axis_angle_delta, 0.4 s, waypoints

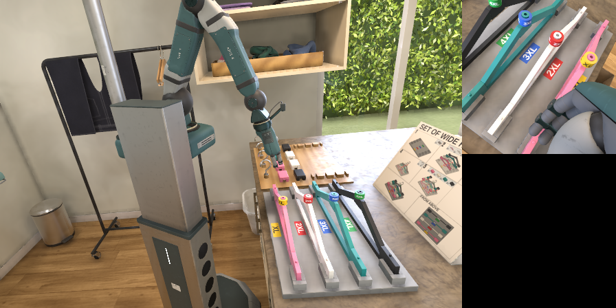R 164 -346 195, 59 5 -81, -71 -45 -55, 32, tips 15 23 124, 21 70 126, 4 70 126. Base. Camera -671 -659 603, 78 48 -39, 48 -87 -10

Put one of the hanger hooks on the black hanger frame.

position: 13.5 10.1 -3.7; rotation: 0.82 0.03 -0.57 15.3; gripper: 3.1; thumb: 0.0 0.0 0.0; index: 0.0 0.0 0.0
